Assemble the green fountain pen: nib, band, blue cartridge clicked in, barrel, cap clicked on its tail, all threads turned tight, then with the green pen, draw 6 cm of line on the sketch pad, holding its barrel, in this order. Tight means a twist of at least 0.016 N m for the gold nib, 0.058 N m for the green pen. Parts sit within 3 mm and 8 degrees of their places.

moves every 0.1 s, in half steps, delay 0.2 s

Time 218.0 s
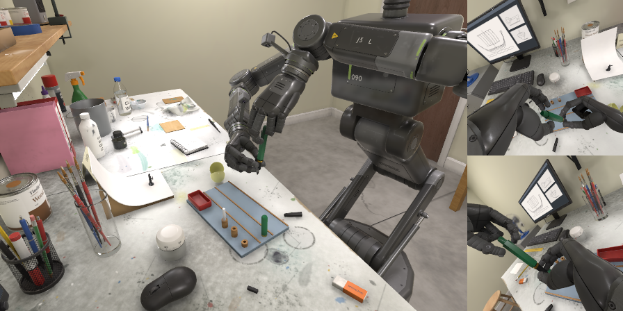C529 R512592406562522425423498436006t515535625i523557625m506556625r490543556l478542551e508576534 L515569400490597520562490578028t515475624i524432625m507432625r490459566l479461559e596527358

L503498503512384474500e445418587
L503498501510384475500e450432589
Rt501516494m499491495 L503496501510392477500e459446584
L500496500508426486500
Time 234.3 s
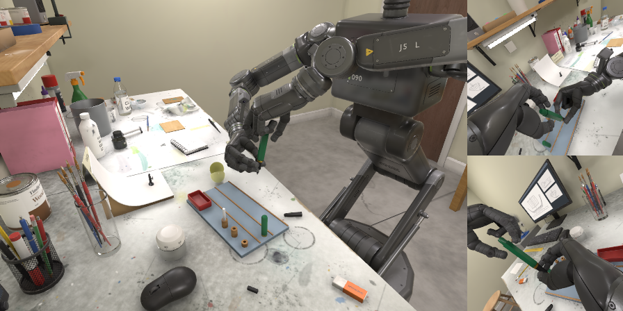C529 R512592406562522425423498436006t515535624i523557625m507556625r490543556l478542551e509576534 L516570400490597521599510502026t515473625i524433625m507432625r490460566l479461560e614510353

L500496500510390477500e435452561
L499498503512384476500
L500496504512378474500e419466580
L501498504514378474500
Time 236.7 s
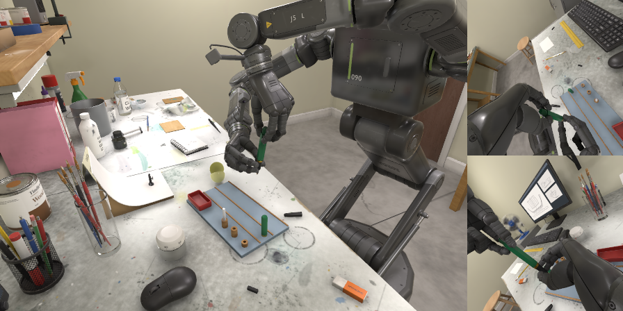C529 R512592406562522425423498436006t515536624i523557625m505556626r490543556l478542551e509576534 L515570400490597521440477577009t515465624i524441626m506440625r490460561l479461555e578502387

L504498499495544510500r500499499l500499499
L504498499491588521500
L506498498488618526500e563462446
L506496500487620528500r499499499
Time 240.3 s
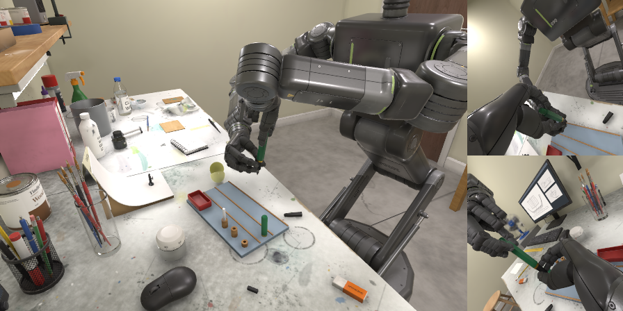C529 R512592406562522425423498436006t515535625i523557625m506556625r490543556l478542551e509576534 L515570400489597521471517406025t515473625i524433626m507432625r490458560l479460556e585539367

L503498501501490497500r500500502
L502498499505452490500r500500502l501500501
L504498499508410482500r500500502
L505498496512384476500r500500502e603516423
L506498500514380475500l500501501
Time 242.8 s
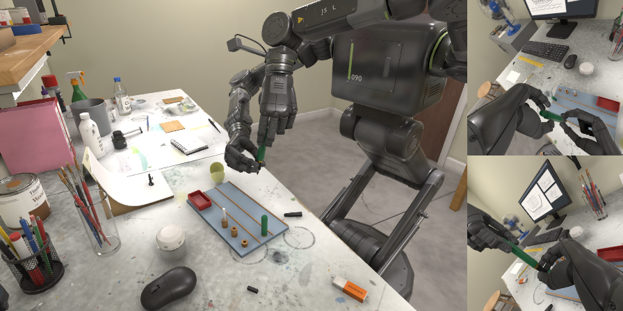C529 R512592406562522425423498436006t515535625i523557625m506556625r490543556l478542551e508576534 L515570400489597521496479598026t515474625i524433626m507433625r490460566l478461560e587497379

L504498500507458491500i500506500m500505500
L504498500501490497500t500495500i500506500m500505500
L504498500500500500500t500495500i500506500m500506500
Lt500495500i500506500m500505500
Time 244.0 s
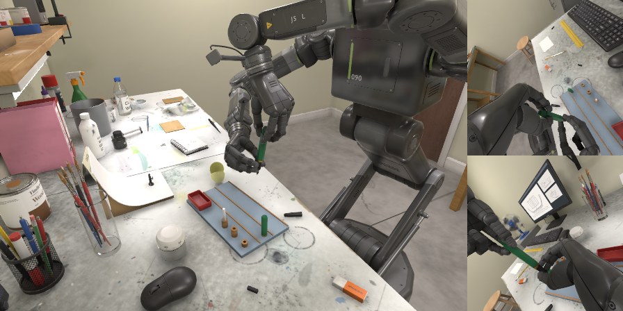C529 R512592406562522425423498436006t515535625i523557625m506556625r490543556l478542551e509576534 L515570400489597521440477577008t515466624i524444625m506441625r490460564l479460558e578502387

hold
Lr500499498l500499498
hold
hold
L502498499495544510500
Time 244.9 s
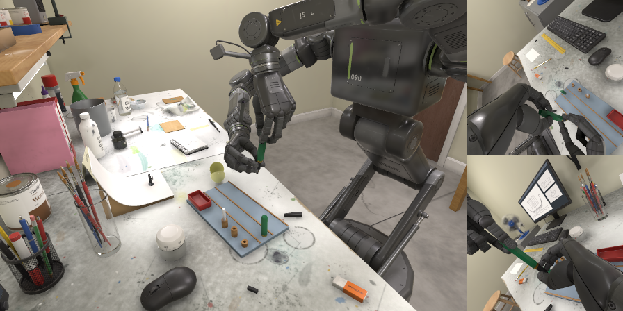C529 R511592406562522425423498436006t515535625i523557625m506556625r490543556l478542551e509576534 L515570400490597521472477593009t515466625i524444626m506441626r490459560l478459554e582500384

L502500499486620526500r500499499l501500499
L504498499488620526500e580516423
L504498499488620526500
L506498498488618526500e576542429
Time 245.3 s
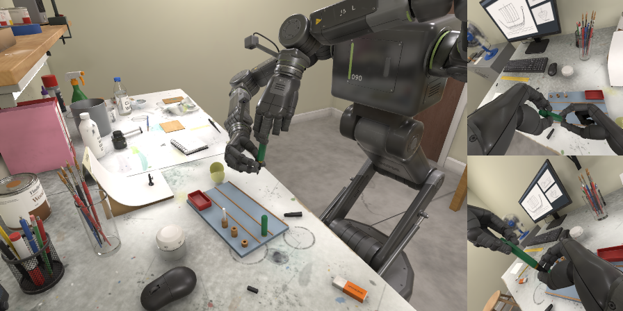C529 R512592406562522425423498436006t515535625i523557625m506556625r490543556l478542551e509576534 L515570400490597521551487585008t515466625i524444626m507441625r490458559l479459554e595497371

L503500497488614526500e568538442
L503500497490600523500
L501498497493584520500
L499498498494574517500
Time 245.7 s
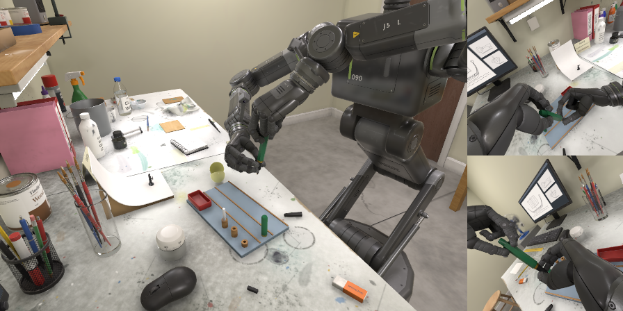C529 R512592406562522425423498436006t515535625i523557625m506556625r490543556l478542551e509576534 L516570400490597520597504526008t515466625i524444626m507441625r490458559l479459553e609503358

L499498498494572517500e513594465
L499498498492574518500e502624467
L501500497492574518500e490634478
L502498499492580518500e473626497
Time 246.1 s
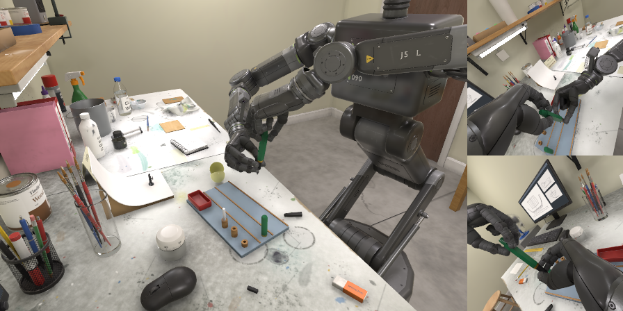C529 R512592406562522425423498436006t515535625i523557625m506556625r490543556l478542551e508576534 L516570400490597521596515476008t515466625i524444626m507441625r490458559l479459553e614514352

L502500499490592519500e451616518
L501498502490606523500
L501500502488614526500
L499498503487620528500
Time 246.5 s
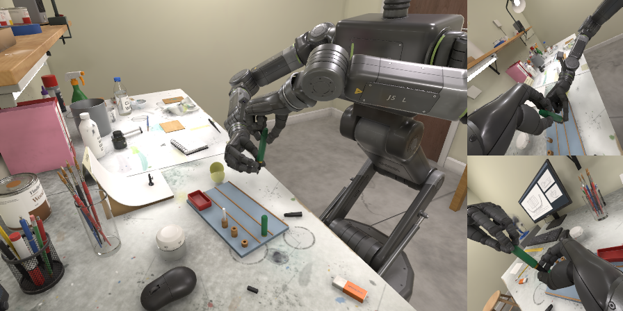C529 R512592406562522425423498436006t515535625i523557625m506556625r490543556l478542551e508576534 L516570399490597521567522429008t515466625i524444626m507441625r490458559l479459553e610538350

L499498503485622527500e393480573
L500496504486614525500
L501496504491574516500
Lt499495499i500502499m500503499
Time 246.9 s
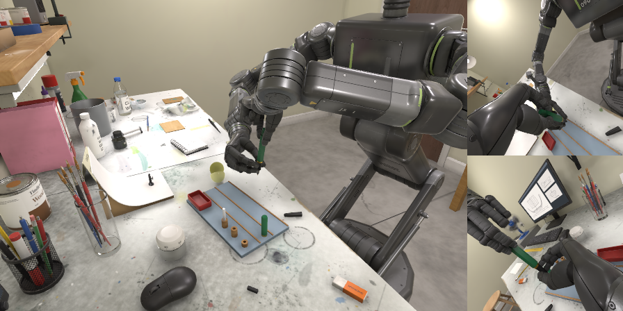C529 R512592406562522425423498436006t515535625i523557625m506556625r490543556l478542551e509576534 L515570399489597522494521402008t515466625i524444626m507441625r490458559l479459553e593544361

L504498499496506501500t500498500i500501500m500501500
Lt500501500i500499500m500499500
Lt500501500i500498500m500499500
L502498499t500502500i500498500m500498500
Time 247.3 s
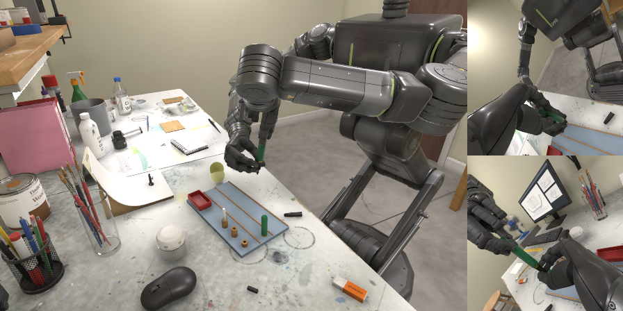C529 R512592406562522425423498436006t515535625i523557625m506556625r490543556l478542551e508576534 L515570400489597522471518406009t515467625i524443626m507441626r490458559l479459553e585541367

Lt500503500i500497500m500497500
Lt500506500i499492500m500494500r500501501l500500501
Li500491499m500493499r500502503l500502503
Lm500495500r500502504
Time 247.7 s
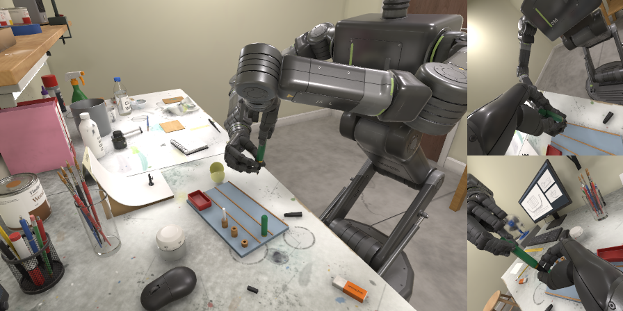C529 R512592406562522425423498436006t515535625i523557625m506556625r490543556l478542551e508576534 L515570400489597521471517406015t515469625i524440626m507438626r490458559l479459553e585540367

Li500497500m500498500r500502503l501502503
Lr500500502l500500502
Lr500500502
L502498499502490499500r500500502l500500502e508496493
L502498499505452490500r500500502
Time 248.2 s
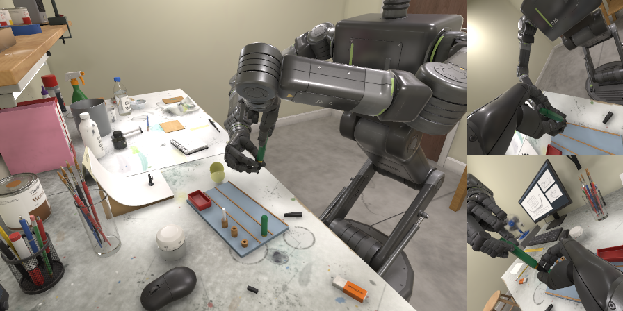C529 R512592406562522425423498436006t515535625i523557625m506556625r490543556l478542551e508576534 L515570400489597521471517406026t515474625i524432626m507432626r490460563l479461557e585540367

L504498499510412481500
L506500498512386476500r500499501l500499501e600516424
L506498500514378475500
L504496500514382475500e598476444
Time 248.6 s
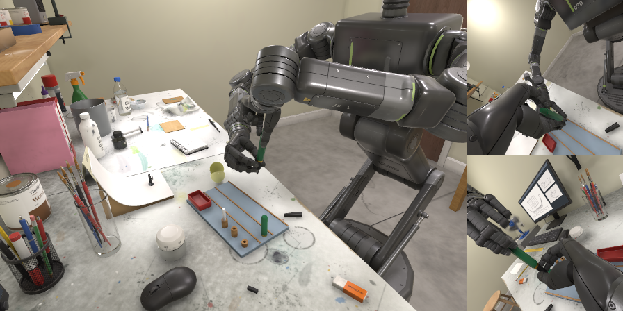C529 R512592406562522425423498436006t515535625i523557625m506556625r490543556l478542551e509576534 L515570400490597520508521403026t515474625i524433626m507432626r490460565l479462559e591541362

L504494505513388478500e583434458
L503494503512400481500e561398475
L503496503511414483500e540392491
L503498501510422486500
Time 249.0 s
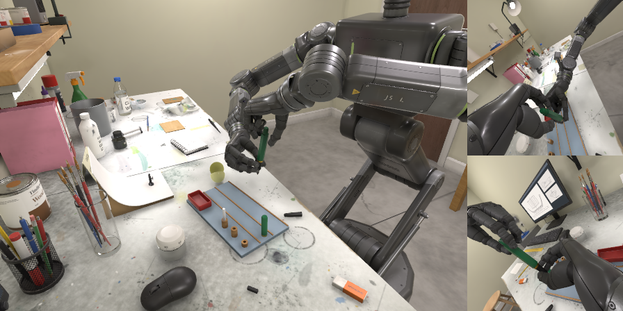C529 R512592405562522425423497436006t515535625i523557625m506556625r490543556l478542551e509576534 L516570400490597520575521437026t515474625i524433626m507432626r490460566l478461560e609537351

L503496501510426486500e510408515
L503498503510428486500
L501496504509430484500e484422532
L501498504509426484500
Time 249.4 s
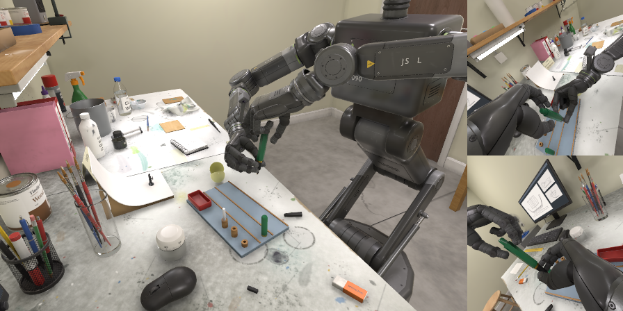C529 R512592406562522425423498436006t515535625i523557625m506556625r490543556l478542551e508576534 L516570400489597521598514484026t515474625i524433626m507432626r490460566l478461560e615518351

L501496502508414482500
L501496502509404479500e451452546
L501496502510392477500
L499496503512384476500e426456571
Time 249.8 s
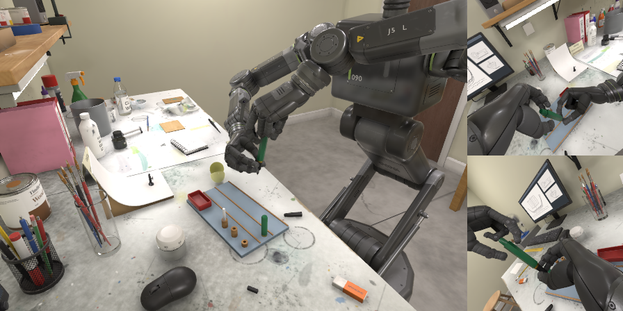C529 R512592406562522425423498436006t515535625i523557625m506556625r490543556l478542551e509576534 L516570400490597521594503534026t515474625i524433626m507432626r490460566l478461560e611506356

L499498503514378474500
L501498502514378474500e418480582
L501498504514378474500
L503498503514380474500
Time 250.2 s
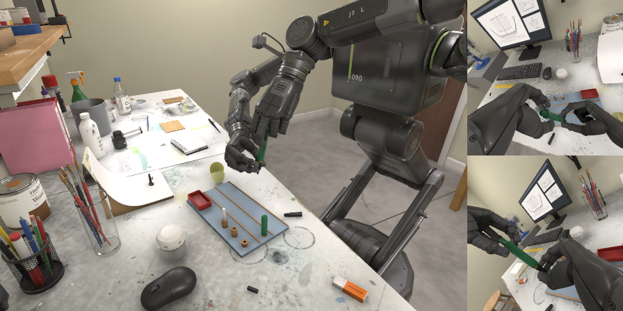C529 R512592406562522425423498436006t515535625i523557625m506556625r490543556l478542551e509576534 L515570400489597521544486588026t515474625i524433626m507432626r490460566l478461560e598498368

L503500503515380473500e430526565
L503500501515382473500t500496500i500502500m500502500
L503498501510414481500t500493500i500506500m500506500
Rt501517494i499492497 L503498503505458490500
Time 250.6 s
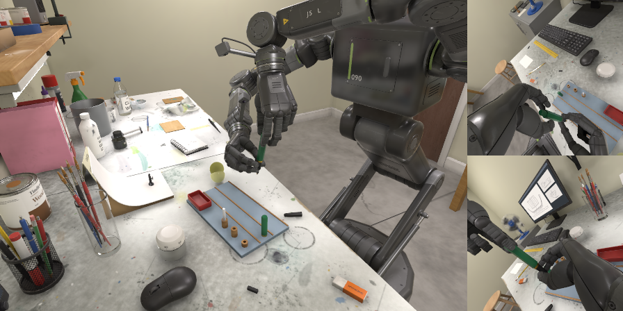C529 R512592406562522425423498436006t515535625i523557625m506556625r490543556l478542551e509576534 L515570400489597521466477591026t515474625i524433626m507432626r490460566l478461560e584499382

Lt500494500i500506500m500506500
Lt500494500i500506500m500506500
Lt500494500i500506500m500506500
Lt500499499i500506499m500501499
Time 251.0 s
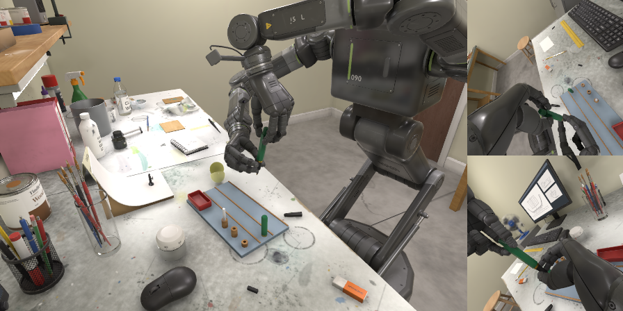C529 R512592406562522425423498436006t515535625i523557625m506556625r490543556l478542551e508576534 L515570400490597521440477577012t515467625i524439626m507439626r490460566l478461560e578503387

Lt500494498i500502499m499503498
Lt501489497i499503499m499505498r500500498l501500498
Lt501490498i499501500m499504499r500500497
Lt500492498i499502499m500504499l501500497
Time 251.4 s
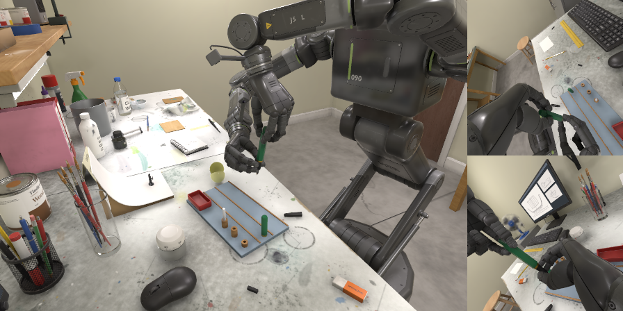C529 R512592406562522425423498436006t515535625i523557625m506556625r490543556l478542551e508576534 L515570401490597521440477577010t515466625i524443626m506440626r490460566l478461560e578503387

Li499503499r500500497
Ll500500498
hold
Lr499499498l500499498
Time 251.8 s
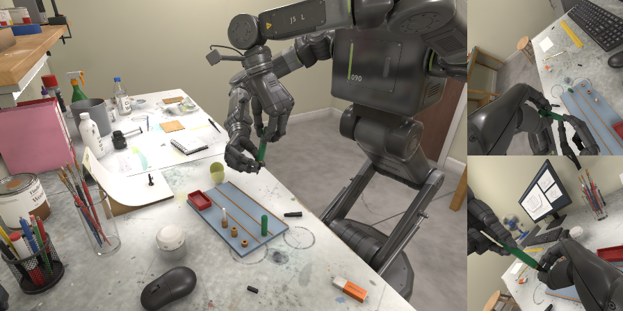C529 R512592406562522425423498436006t515535625i523557625m506556625r490543556l478542551e508576534 L515570401490597521440477577009t515465625i523442626m506440626r491460562l479461557e578503387

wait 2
Lt500491497i500504498m500505497
Lt500489496i500505498m500506497r500499499l500500499
Lr500499498l500499498
Li499504499
Lr500499498l500499498
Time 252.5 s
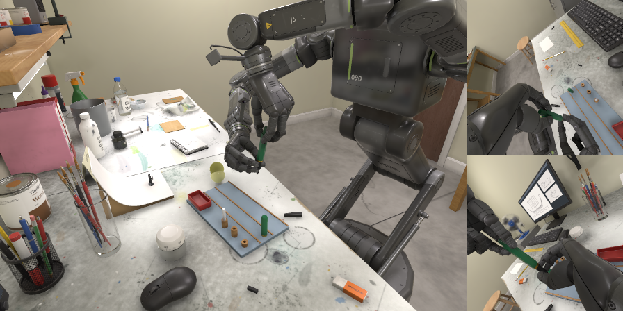C529 R512592406562522425423498436006t515535625i524557625m506556625r490543556l478542551e508576534 L515570401490597521440477577008t515465625i524443625m507440626r490459560l479459554e578503387

Lr500499498
hold
Rt502523491i498489496m500489495
Rt502525489m500489494
hold
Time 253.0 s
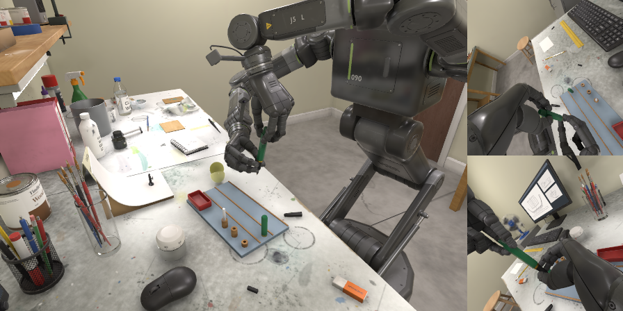C529 R512592406562522425423498436006t515535625i524557625m506556625r490543556l478542551e508576534 L515570401490597521440477577008t515465625i524443626m507440626r490457557l478458552e578503387

Ri498488495
hold
hold
hold
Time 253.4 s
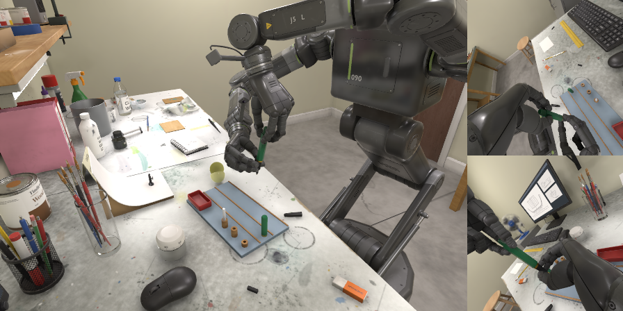C529 R512592406562522425423498436005t515536624i524557625m507556625r490543556l478542551e508576534 L515570401490597521440477577008t515465625i524443626m507440626r490457557l478458552e578503387

hold
R506496498
hold
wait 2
L502498499495544510500
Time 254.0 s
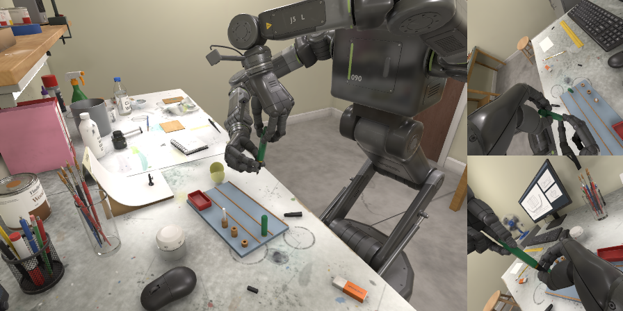C529 R512592406562522425423498436005t515536624i524557625m507556625r490543556l478542551e508576534 L515570401490597521440477577008t515465625i524443626m507440626r490457557l478458552e578503387

Rt503524490i497488495m498488494 L504500499491588521500e542466465
R504496499 L506498498488616526500
L506498498488618526500t501488497i499505498m499506498
L504498499488620526500t502487496m499507498e568492431
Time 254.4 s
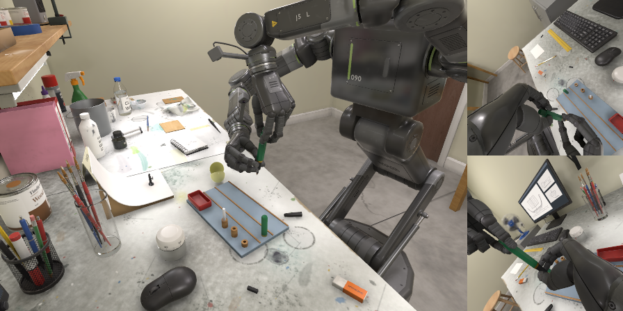C529 R512592406562522425423498436006t515536624i524557625m507556625r490543556l478542551e508576534 L515570400489597521463477590008t515465625i524443625m507441626r490457557l478458552e582500384

L502500499486622526500t502486496i499506498r500500499l500500499
L504498499486620526500m500507497e577514426
L504500500487620528500
L504500499489618528500t501486496e576542429
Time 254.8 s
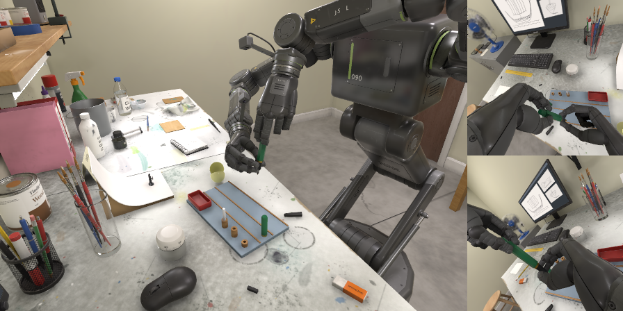C529 R512592405562522425423498436006t515536624i523557625m506556625r490543556l478542551e508576534 L515570400490597521542485590008t515465625i524443625m506441626r490457557l478458551e595497371

L504500499488614526500e564540444
L503498497490600523500
L502498499492584518500
L500498500494574517500
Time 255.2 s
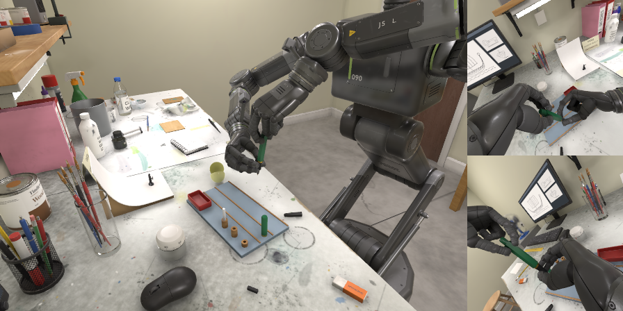C529 R512592405562522425423498436006t515536624i523557625m506556625r490543556l478542551e508576534 L516570400490597521594502535008t516465625i524443625m507441626r490457556l478458551e609503358

L500498500495558515500
L502498499495534510500
L502498499
Lt500490497i499504499m499505499
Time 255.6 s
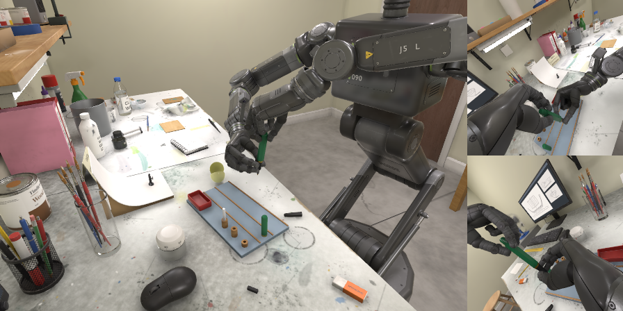C529 R512592405562522425423498436006t515536624i523557625m506556625r490543556l478542551e508576534 L516570400490597521598514485008t516465625i524443625m507441626r490457556l478458551e614512352

hold
Li499505498m500505498
hold
hold
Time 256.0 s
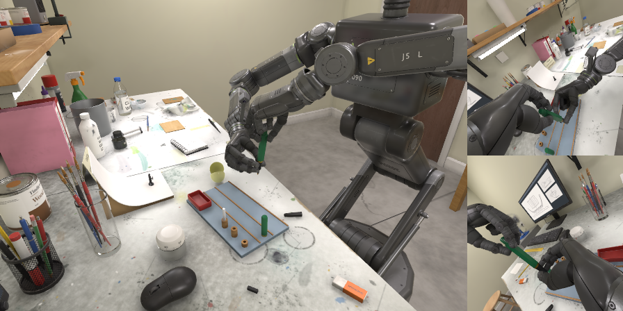C529 R512592405562522425423498436006t515536624i523557625m506556625r490543556l478542551e508576534 L516570400489597521597515480008t516465625i524443626m506441626r490457556l478458551e615514352

hold
L501500504
hold
hold
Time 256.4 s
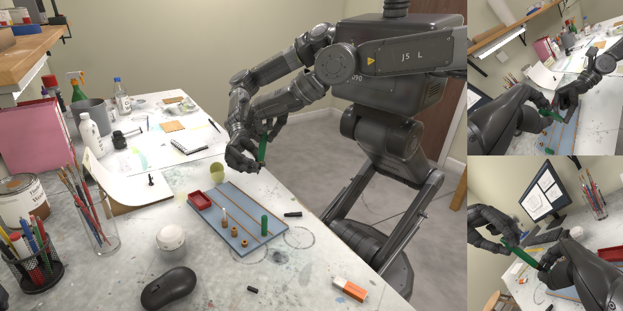C529 R512592405562522425423498436006t515536624i523557625m506556625r490543556l478542551e508576534 L516570400489597521597515480008t516465625i524443625m507441626r490457556l478458551e615514352

hold
L503498501500520504500
L503498501497542508500
L502500499494556513500t500487496m499506497
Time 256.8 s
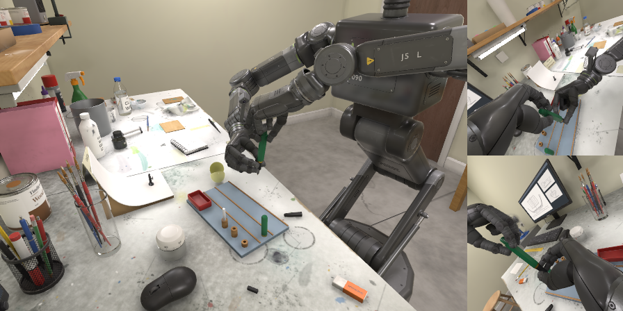C529 R512592405562522425423498436006t515536624i523557625m506556625r490543556l478542551e508576534 L516570400489597521597515480008t516465625i524443625m507441626r490457556l478458551e614514352

L500500500494558513500i498506498m499507497
Rt501524490 L500500500494558513500t500486495
L501500502494560513500
L503500501492560514500e470540511
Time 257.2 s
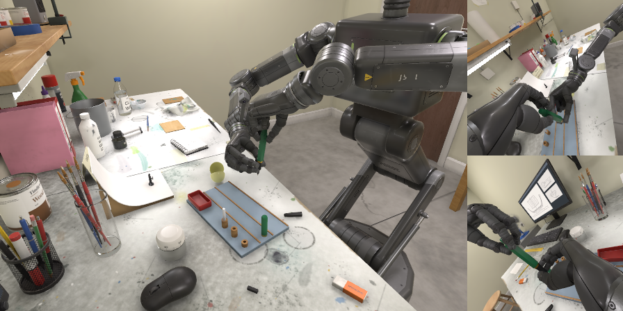C529 R512592405562522425423498436006t515536624i523557625m506556625r490543556l478542551e508576534 L516570400489597521585520451008t516465625i524443625m506441626r490457556l478458551e613525350

L503498501494556513500
L501498502495538510500
L501500502
Lt499488497i499506498m500506498
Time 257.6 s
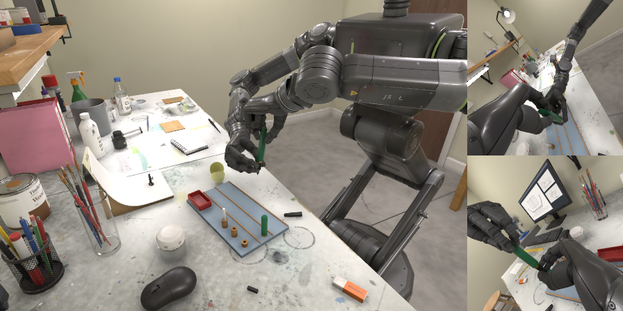C529 R512592405562522425423497436006t515536624i523557625m506556625r490543556l478542551e509576534 L516570400489597521559523423008t516464625i523442625m506441626r490457556l478458551e608533351

L502498499500500500500t499490497
Lt499488497
Lt499487496i499507498
Lt499486495m500507497
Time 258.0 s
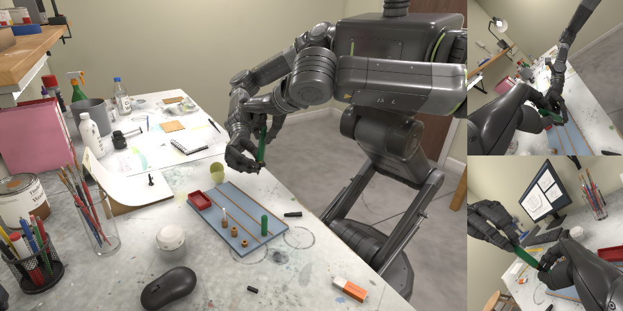C529 R512592405562522425423498436006t515536624i523557625m506556625r490543556l478542551e509576534 L516570400489597521553524418008t516465625i523442625m506441626r490457556l478458551e606535352

L503500501499512503500
L503500501497536508500
L501500502493554511500t499487496
L501500502492562514500e444506532
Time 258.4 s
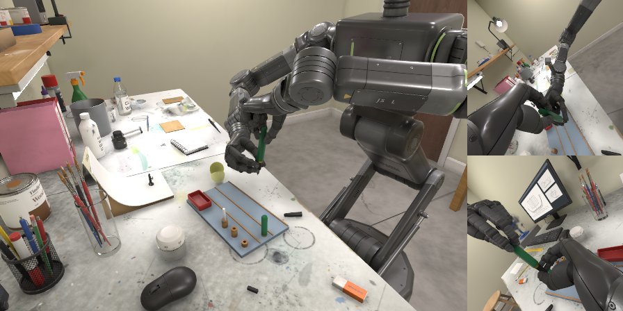C529 R512592405562522425423498436006t515536624i523557625m506556625r490543556l478542551e509576534 L516570400489597521551524417008t516464625i524443626m507441626r490457556l478458551e606535352

L501498502493552511500
L503498501497530508500
hold
L504498500500502500500
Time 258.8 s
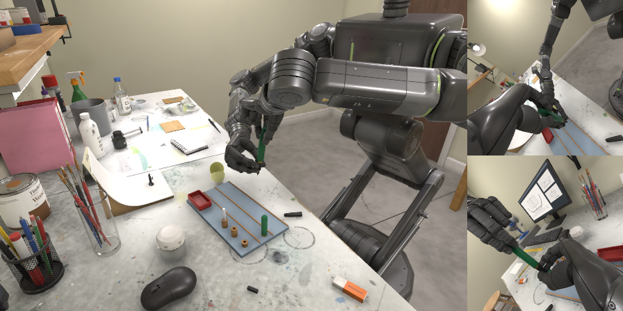C529 R512592405562522425423498436006t515536624i523557625m506555625r490543556l478542551e508576534 L515570400489597521517523404008t516465625i524443626m507441626r490457556l478458551e597537357

hold
hold
hold
L500500500498522505500
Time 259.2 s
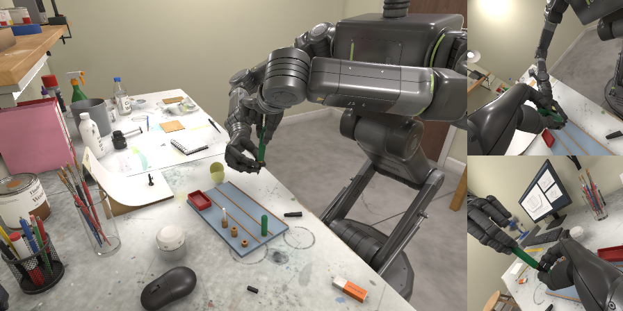C529 R512592405562522425423498436006t515535624i523557625m506555625r490543556l478542551e508576534 L516570400489597521512522403008t516465625i524442626m507441626r490457556l478458551e596537358

L502500499495544510500t497486495
L501500502494560513500
L501498502492558514500
L501498504495540508500
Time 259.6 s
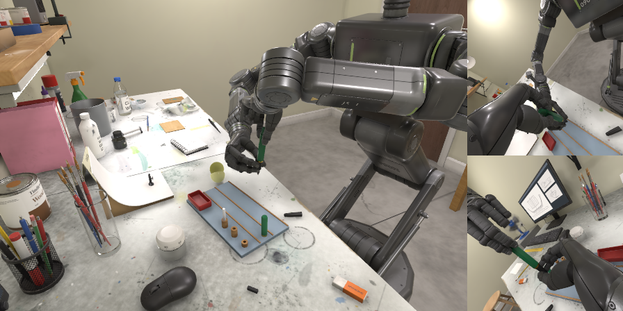C529 R512592405562522425423498436006t515535624i523557625m506555625r490543556l478542551e508576534 L515570400489597521499521402008t516465625i524442626m507441626r490457556l478458551e592537361

hold
hold
L504498499
hold
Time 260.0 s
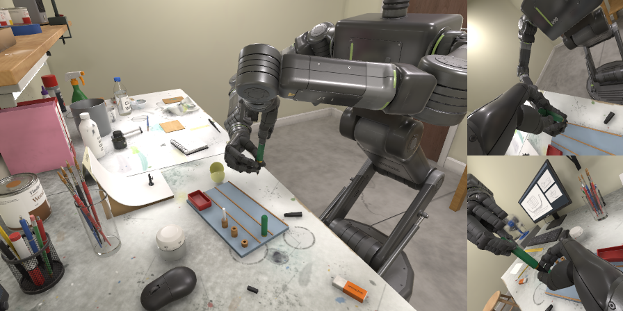C529 R512592406562522425423498436006t515535624i523556625m506555624r490543556l478542551e508576534 L515570400489597521471517406008t516465625i524442626m507441626r490457556l478458551e585536367

L502498499500502500500
hold
hold
Lt496487496m499506498
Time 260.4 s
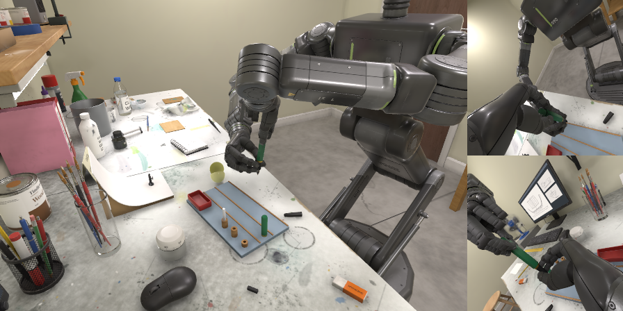C529 R512592405562522425423498436006t515535624i523556625m506555624r490543556l478542551e508576534 L515570400489597521471517406008t516465625i524442626m507441626r490457556l478458551e585536367

R503496497502492499500t502530487i498488495m500488494
R500498496503480497500t502531486i498487495
R499498496504470494500m499488494
R499498496503466492500m498489495 L503500501
